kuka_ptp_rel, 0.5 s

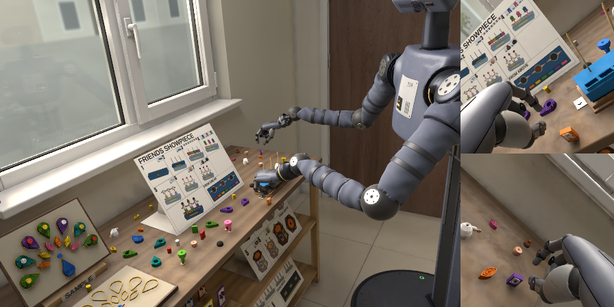R joints 8 39 17 74 39 -40 -6, 563 -610 799, 31 -11 -95, 89 -31 32, 0, tips 16 45 122, 21 76 125, 6 36 72, -9 33 68, -20 34 62. L joints 39 14 -63 87 8 -47 41, 586 -64 798, 28 -16 -95, -82 48 -32, 0, tips 17 -46 122, 21 -77 126, 5 -36 72, -9 -33 68, -19 -33 63. Torso joints 685. Base. Camera 577 1147 1443, 9 -93 -36, -99 -5 -10

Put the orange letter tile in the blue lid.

R: PTP_REL {A1 0.11, A2 -0.01, A3 -0.08, A4 -0.15, A5 -0.01, A6 0.03, A7 -0.04}
L: PTP_REL {A1 -2.97, A2 0.47, A3 0.32, A4 4.58, A5 -3.70, A6 -3.41, A7 1.96}
L: GRIP(0.2)
